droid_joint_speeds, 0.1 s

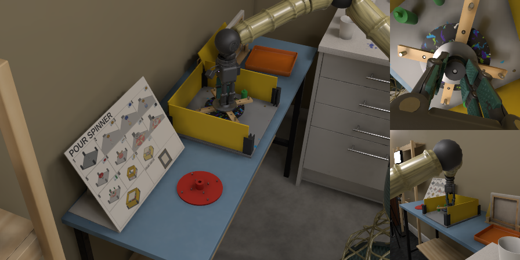R joints 120 28 62 90 -63 -79 -167, 801 -79 92, 0 0 -100, 64 -77 0, 33. Torso joints 460. Base. Camera 331 1327 1173, 30 -71 -64, -92 -38 -1

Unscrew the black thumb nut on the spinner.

[0.00, 0.00, 0.00, 0.00, 0.00, 0.00, 0.00, 0.57, 0.000, 0.000, 0.000, 0.00]
